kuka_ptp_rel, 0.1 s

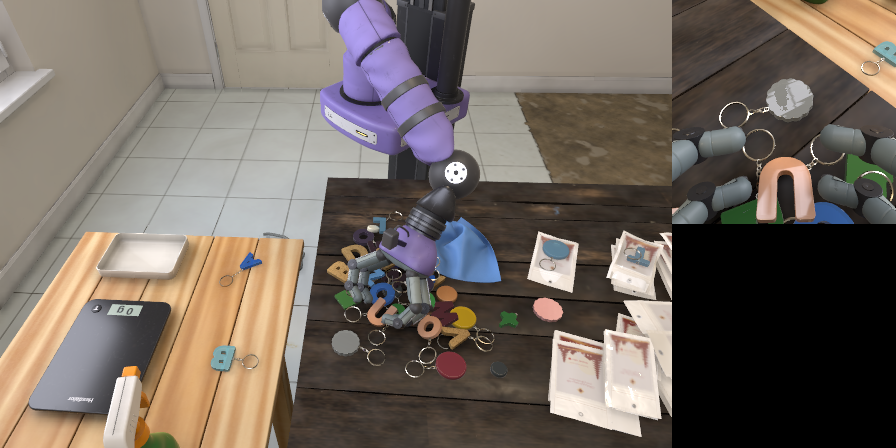R joints -36 61 39 82 81 -60 25, 539 511 766, 72 6 -69, 8 -100 -1, 44, tips 18 -30 130, 18 30 130, -18 30 130, -18 -30 130. Torso joints 416. Camera 869 831 1379, -47 -57 -67, -76 65 -3

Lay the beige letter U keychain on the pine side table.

PTP_REL {A1 -0.08, A2 0.27, A3 -0.12, A4 -0.19, A5 -0.13, A6 0.07, A7 0.08}
GRIP(44.8)
